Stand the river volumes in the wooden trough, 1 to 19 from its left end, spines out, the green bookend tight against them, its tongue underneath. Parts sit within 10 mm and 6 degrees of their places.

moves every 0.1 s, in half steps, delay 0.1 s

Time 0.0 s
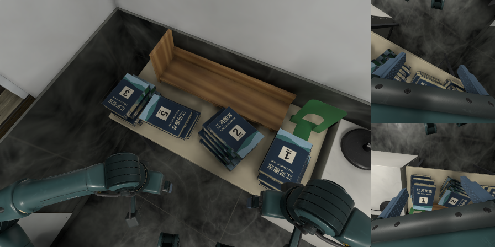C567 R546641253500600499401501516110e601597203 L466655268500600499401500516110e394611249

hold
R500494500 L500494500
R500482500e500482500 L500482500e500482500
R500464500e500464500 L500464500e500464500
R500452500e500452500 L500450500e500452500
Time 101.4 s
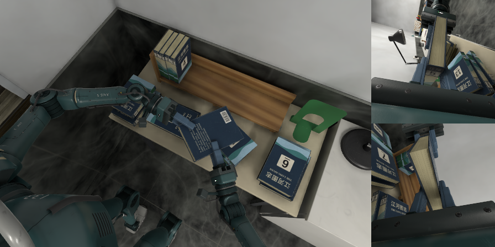C567 R512671303475490596522403495026e547632195 L497667313582522448477597504025e377652335

hold
hold
hold
R504504484500500500524
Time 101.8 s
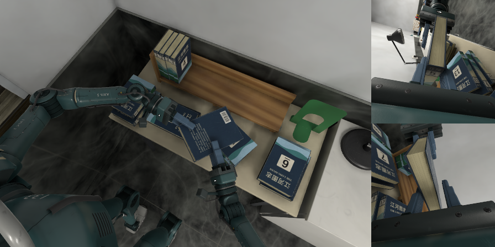C567 R512671303476489596522403495038e547632195 L497667314582523448476597505025e377652335

R510506461
R515508442
R517508434
R521506448501502513500 L499492512491492496500
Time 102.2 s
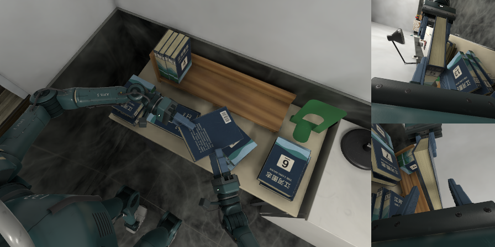C567 R514672295476489596522403495062e546631188 L497667313582523448476597505025e377652335

R528502472506506533500 L500488533476474496500
R535500490512508549500 L497486551464460497500
R538500495513510555500 L496484557460456496500
R540500496512510557500 L496482557460458494500
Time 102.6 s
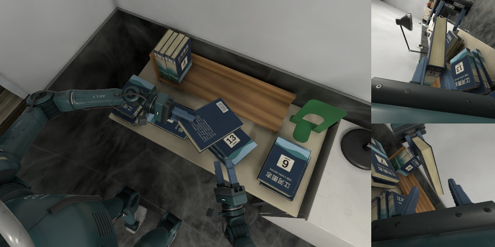C567 R520673289484479596545411488062e545631184 L497665321592514463478596482025e373654334

R541502494513512555500 L496482555460458494500
R541504494513512555500 L496484557460458494500
R541504494513512555500 L496486557460458496500
R539502493513510555500 L494484558462456497500
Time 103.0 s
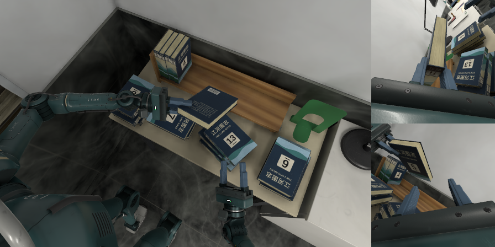C567 R530673288505467594577442475062e546636189 L496663335600505494493584447025e366655334

R541504494513510555500 L494484556462458495500
R541506494513510555500 L494486556462458495500e502498500
R541506494511512554500 L492488556462458495500e506500500
R539506491511512554500 L492486556462458495500
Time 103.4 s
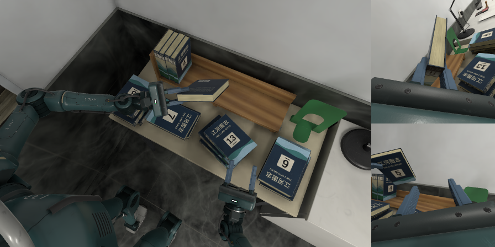C567 R537674287523465591591474467062e546638191 L494661345598506521511569428025e366651335

R537508491513510555500 L490488555463458493500
R539508491513510555500 L490490555462458495500
R539508493511512554500 L488490555464458495500
R539508493511512554500 L488488555464456495500
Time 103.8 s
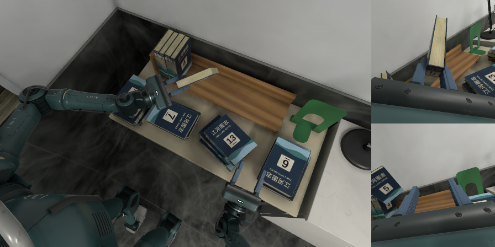C567 R546676285543471585590513459062e546639191 L492660357587515548536546419025e369649336

R539510493513510555500 L489492553462456495500
R539512491513510555500 L489492553462458495500
R537512491513510555500 L487492552464458495500
R535510492511510554500 L485494550464458495500
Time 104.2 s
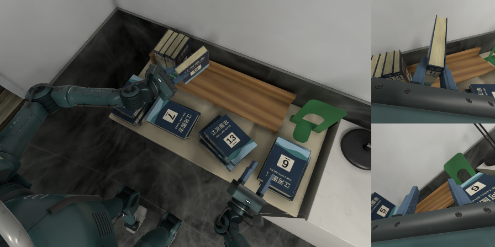C567 R554678284559484579574550455062e545638189 L490659368568530566562523425025e376647337

R535512492511512554500 L485496550464458495500
R537512493513512555500 L486508546468462496500
R535512492513510555500 L486520540474468496500
R535512492511510554500 L487538536482478498500
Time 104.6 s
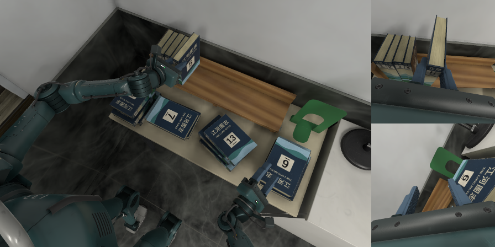C567 R561681283568503573544578456062e545635186 L487660378548548573582505443025e385645336

R533512492511510554500 L488556532490486498500
R533512494513510555500 L488572530496492499500
R533514494512510557500 L489582526
R531514493511510556500 L491566518
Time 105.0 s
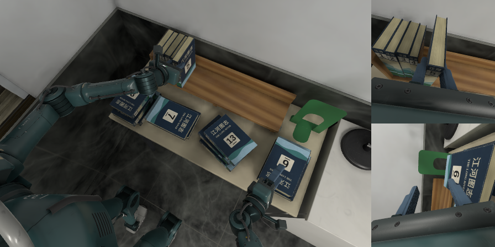C567 R568683281568524570506592462062e544631181 L484673385541553574587500451025e388649335

R531512493511510554500 L494534507
R522508493510508542500
R511504497505504522500
R502502499500502506500
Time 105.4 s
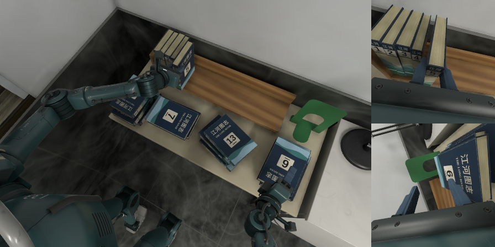C567 R574686280561542568472591469062e543628177 L484680387541553574587500451025e387652333

hold
hold
L500496500502500499500
hold
hold
